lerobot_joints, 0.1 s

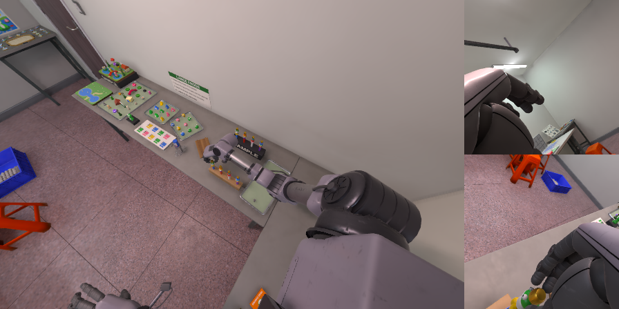R joints 12 16 80 35 -61 -34, 533 -346 161, 0 -1 -100, 90 45 -1, 22, tips 15 28 124, 22 65 125, 5 65 125, -11 40 66, -27 38 59. L joints -26 8 136 136 32 -134, 443 257 383, 75 26 -61, -59 -17 -79, 96, tips 15 12 123, 26 -105 124, 5 -106 125, -16 -106 122, -40 -102 103. Torso joints 666. Base. Camera 197 -56 983, 28 -42 -87, -83 -55 0
{"right_j1.pos": 12.4, "right_j2.pos": 16.3, "right_j3.pos": 79.8, "right_j4.pos": 34.9, "right_j5.pos": -61.0, "right_j6.pos": -34.0, "right_grip.pos": 23, "right_thumb_x.pos": 14.7, "right_thumb_y.pos": 28.4, "right_thumb_z.pos": 124.5, "right_index_x.pos": 22.1, "right_index_y.pos": 65.1, "right_index_z.pos": 125.2, "right_middle_x.pos": 5.0, "right_middle_y.pos": 65.0, "right_middle_z.pos": 125.0, "right_ring_x.pos": -11.3, "right_ring_y.pos": 40.0, "right_ring_z.pos": 66.1, "right_little_x.pos": -27.1, "right_little_y.pos": 37.8, "right_little_z.pos": 59.5, "left_j1.pos": -25.7, "left_j2.pos": 8.4, "left_j3.pos": 136.2, "left_j4.pos": 136.0, "left_j5.pos": 31.5, "left_j6.pos": -133.9, "left_grip.pos": 100, "left_thumb_x.pos": 15.0, "left_thumb_y.pos": 12.0, "left_thumb_z.pos": 123.1, "left_index_x.pos": 25.9, "left_index_y.pos": -105.4, "left_index_z.pos": 124.4, "left_middle_x.pos": 5.0, "left_middle_y.pos": -106.2, "left_middle_z.pos": 125.3, "left_ring_x.pos": -16.1, "left_ring_y.pos": -106.3, "left_ring_z.pos": 121.7, "left_little_x.pos": -39.7, "left_little_y.pos": -102.0, "left_little_z.pos": 103.2, "t1.pos": 666.4, "forward.pos": 0.0, "left.pos": 0.0, "turn_left.pos": 0.0}

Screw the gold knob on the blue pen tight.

{"right_j1.pos": 21.2, "right_j2.pos": 19.7, "right_j3.pos": 68.3, "right_j4.pos": 51.7, "right_j5.pos": -73.8, "right_j6.pos": -66.4, "right_grip.pos": 23, "right_thumb_x.pos": 14.8, "right_thumb_y.pos": 28.5, "right_thumb_z.pos": 124.5, "right_index_x.pos": 22.2, "right_index_y.pos": 64.9, "right_index_z.pos": 125.1, "right_middle_x.pos": 5.0, "right_middle_y.pos": 65.4, "right_middle_z.pos": 125.3, "right_ring_x.pos": -11.3, "right_ring_y.pos": 39.9, "right_ring_z.pos": 66.2, "right_little_x.pos": -27.3, "right_little_y.pos": 37.7, "right_little_z.pos": 59.5, "left_j1.pos": -25.7, "left_j2.pos": 8.4, "left_j3.pos": 136.1, "left_j4.pos": 135.9, "left_j5.pos": 31.6, "left_j6.pos": -133.8, "left_grip.pos": 100, "left_thumb_x.pos": 15.0, "left_thumb_y.pos": 11.9, "left_thumb_z.pos": 123.1, "left_index_x.pos": 25.9, "left_index_y.pos": -105.4, "left_index_z.pos": 124.4, "left_middle_x.pos": 5.0, "left_middle_y.pos": -106.2, "left_middle_z.pos": 125.3, "left_ring_x.pos": -16.1, "left_ring_y.pos": -106.3, "left_ring_z.pos": 121.7, "left_little_x.pos": -39.7, "left_little_y.pos": -102.0, "left_little_z.pos": 103.2, "t1.pos": 666.5, "forward.pos": 0.1, "left.pos": 0.0, "turn_left.pos": 0.0}
